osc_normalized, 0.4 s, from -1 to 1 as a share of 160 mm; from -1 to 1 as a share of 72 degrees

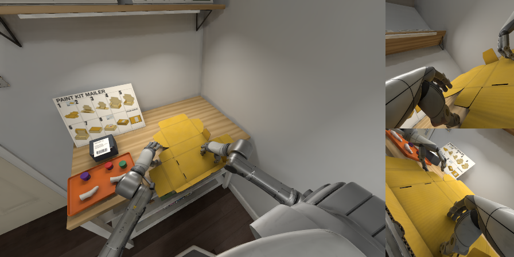R 502 -319 817, 21 2 -98, 88 43 20, 63, tips 12 11 134, 25 91 135, 6 89 135, -11 92 131. L 625 -65 846, 55 -46 -70, -54 45 -71, 64, tips 12 -11 134, 25 -91 136, 6 -90 136, -11 -91 131. Base. Camera 126 -37 1458, 67 -32 -67, -43 -90 0

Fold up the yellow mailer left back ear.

[0.000, 0.000, 0.000, 0.000, 0.000, 0.000, -0.09, 0.000, 0.028, -0.007, -0.008, -0.038, 0.000, 0.001, -0.019, -0.006, 0.000, 0.000, 0.000, 0.023, -0.075, -0.003, 0.000, 0.000, 0.000, -0.23, 0.000, 0.000, 0.000, 0.000, 0.000, 0.000, 0.000, 0.000, 0.000, 0.000, 0.000, 0.000, 0.000, 0.000, 0.000]
